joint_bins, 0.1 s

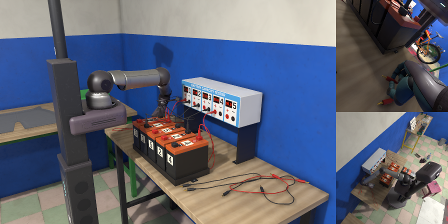R joints -8 93 57 51 -58 97 -154, 503 226 856, 4 -6 -100, -89 -46 -1, 0, tips 18 37 105, 19 56 107, 7 45 62, -10 42 56, -22 42 51. Torso joints 829. Base. Camera -312 -1192 1502, 49 81 -32, 85 -53 -2

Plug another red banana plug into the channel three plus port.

133 123 133 132 136 128 147 1 128 128 128 128 128 128 128 128 128 128 128 128 128 128 128 128 128 128 128
